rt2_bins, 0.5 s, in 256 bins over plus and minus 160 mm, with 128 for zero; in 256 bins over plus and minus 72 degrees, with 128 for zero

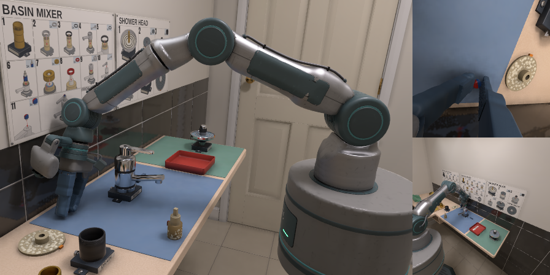R 752 93 16, 10 35 -93, 25 90 36, 13. Base. Camera 396 845 472, 1 -95 -30, -100 -3 7

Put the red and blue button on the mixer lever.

0 124 128 145 128 127 132 227 128 128 128
